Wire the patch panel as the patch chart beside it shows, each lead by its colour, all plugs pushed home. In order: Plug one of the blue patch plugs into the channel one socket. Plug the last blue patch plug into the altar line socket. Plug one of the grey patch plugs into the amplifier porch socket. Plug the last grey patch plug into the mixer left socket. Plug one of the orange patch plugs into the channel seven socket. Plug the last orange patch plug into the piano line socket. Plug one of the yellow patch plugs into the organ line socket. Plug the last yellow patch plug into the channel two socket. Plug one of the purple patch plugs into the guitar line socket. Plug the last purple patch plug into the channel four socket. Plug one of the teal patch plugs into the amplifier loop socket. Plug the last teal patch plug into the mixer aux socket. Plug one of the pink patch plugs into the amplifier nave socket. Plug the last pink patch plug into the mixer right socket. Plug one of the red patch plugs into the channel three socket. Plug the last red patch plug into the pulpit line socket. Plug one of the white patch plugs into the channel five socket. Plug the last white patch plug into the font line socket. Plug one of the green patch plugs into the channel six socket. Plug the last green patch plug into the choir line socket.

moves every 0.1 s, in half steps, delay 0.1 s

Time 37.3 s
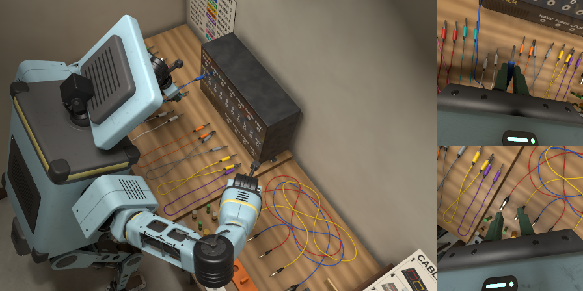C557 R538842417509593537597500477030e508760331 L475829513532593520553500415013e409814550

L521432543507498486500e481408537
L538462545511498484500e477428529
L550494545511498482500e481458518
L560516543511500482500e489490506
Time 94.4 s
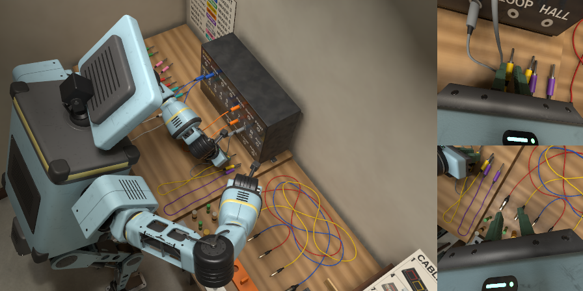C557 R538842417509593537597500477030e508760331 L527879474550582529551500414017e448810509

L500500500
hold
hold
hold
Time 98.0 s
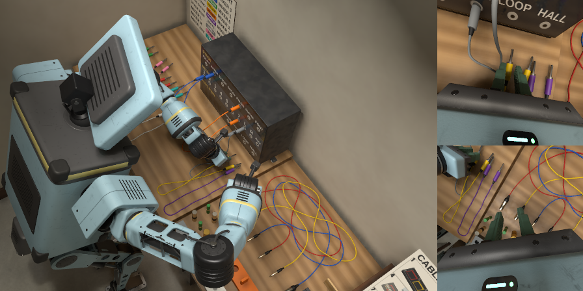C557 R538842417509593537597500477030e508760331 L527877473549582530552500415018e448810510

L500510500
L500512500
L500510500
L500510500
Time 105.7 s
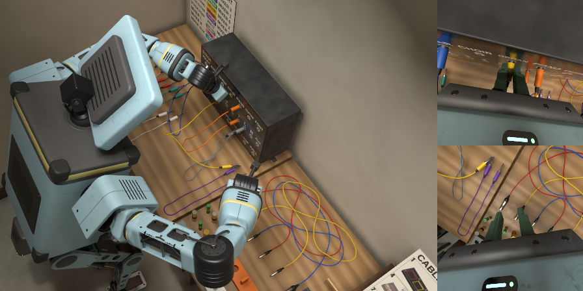C557 R538842417509593537597500477030e508760331 L525830513549582530552500415013e433786538

hold
hold
L495492497
L486472493502500498500
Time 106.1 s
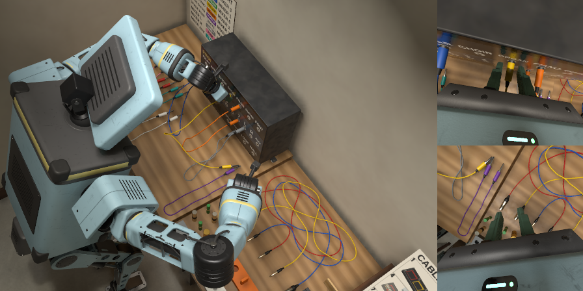C557 R538842417509593537597500477030e508760331 L525830513549582530552500415030e433786538

L470456482500500500500
L448458464497500505500
L430472445494502511500e489478508
L419494431491504518500e493484506
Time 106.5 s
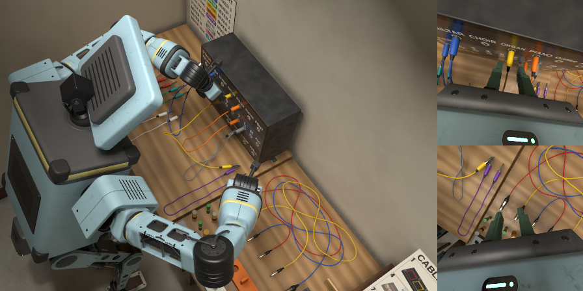C557 R538842417509593537597500477030e508760331 L517822507548583529552500414030e431783540

L413514424488504521500e500498500
L412526420486504523500e505510497
L417530415488506523500e512514489
L429540410488510521500e522520479
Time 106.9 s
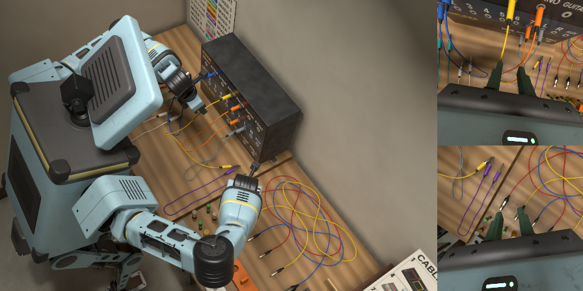C557 R538842417508593537597500477030e508760331 L496825488534592519548501412030e431782540

L446552407489512518500
L471568408493514516500
L495568415496516511500
L513566434497514507500
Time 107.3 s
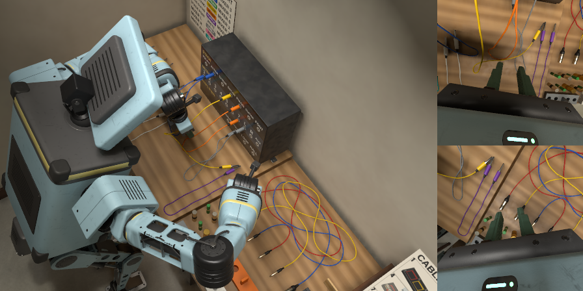C557 R538842417509593537597500477030e508760330 L489838469525596512539501408030e439790531

L528562447498514500500
L543568452501516496500
L563570459504516489500e525530452
L586564481506514478500e519524462
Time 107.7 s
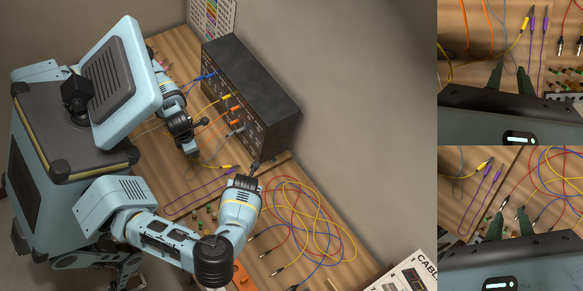C557 R538842417509593536597500477030e508760331 L499853459529595509529501404030e445797521

L599550506506510470500e509520476
L604536532507506464500e500520492
L599530543507506464500e497520496
L577544538507504472500
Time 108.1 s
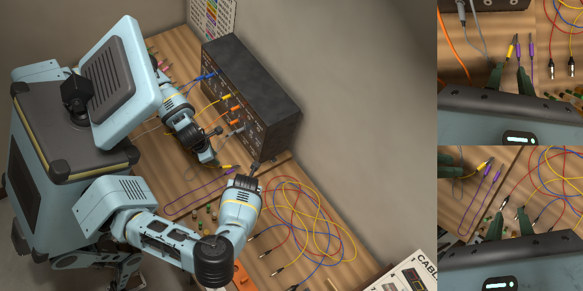C557 R538842417509593537597500477030e508760331 L520862463550586512523500403030e446802518

L554554526505502483500
L533558514502502491500
L518550507
L507526503500502498500
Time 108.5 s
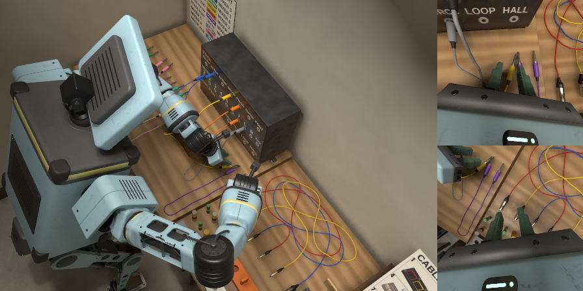C557 R538842417509593537597500477030e508760331 L528872466556581513522501402030e446807515

L503506504
hold
hold
L495506497502504489496
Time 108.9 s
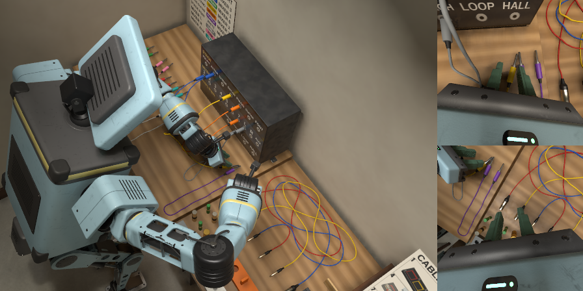C557 R538842417509593537597500477030e508760331 L528874467557581513521500402030e446810514

L490512492504508479491
L486514491503510475500e485518517
L488510490503510475500
L493508493503508485500
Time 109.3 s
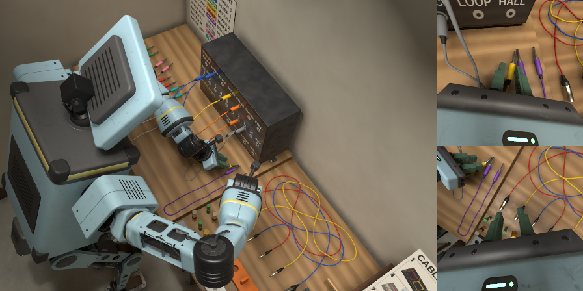C557 R538842417509593537597500477030e508760331 L526876465571570510515500401021e443813518

hold
hold
hold
L500502502
L500504502500498500500
